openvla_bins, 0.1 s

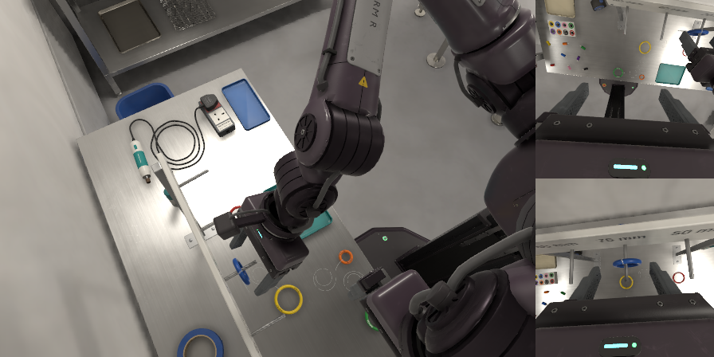R -29 139 575, -36 64 68, -49 -75 44, 76. L 135 178 390, 1 40 92, -51 -78 35, 110. Camera 1799, -1 -40 -92

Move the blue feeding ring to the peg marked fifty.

126 131 131 128 128 128 176 128 128 128 128 128 128 255
